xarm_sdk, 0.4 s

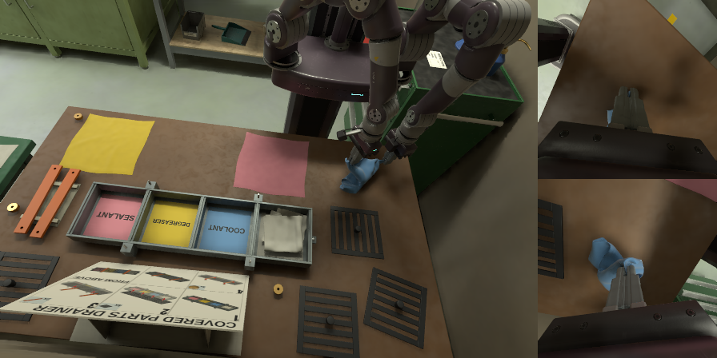R 322 93 96, 0 1 -100, -90 -43 -1, 3. L 266 239 43, 1 0 -100, 91 42 1, 3. Base. Camera 890 -208 812, -53 2 -85, -9 99 8
right.set_servo_cartesian([321.9, 92.8, 95.8, -179.6, 0.4, -64.7])
right.set_gripper_position(23)
left.set_servo_cartesian([265.9, 239.1, 42.9, 179.7, 0.1, 114.5])
left.set_gripper_position(28)
base.move(0.0, 0.0, 0.0)

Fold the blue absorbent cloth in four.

right.set_servo_cartesian([325.1, 73.0, 127.4, -179.9, 0.0, -61.9])
right.set_gripper_position(9)
left.set_servo_cartesian([288.9, 233.7, 96.8, 179.7, 0.2, 97.9])
left.set_gripper_position(30)
base.move(0.0, 0.1, 0.0)
